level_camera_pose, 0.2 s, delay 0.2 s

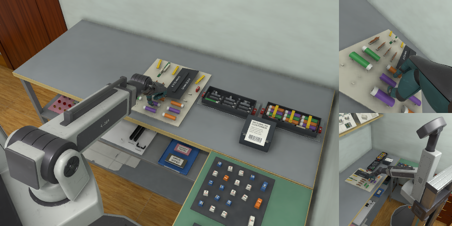R -91 990 998, 0 100 0, 46 0 89, 12, tips 15 25 122, 15 67 123, 6 37 86, -9 31 78, -18 32 70. Base. Camera 1030, -2 73 68, 100 2 0
R477748500500600500546500589012t500500500i500500500m500500500r500500500l500500500 B500500500

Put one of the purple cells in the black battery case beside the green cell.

R477751500500600500546500589005t500506499i500497500r500500499l500500501
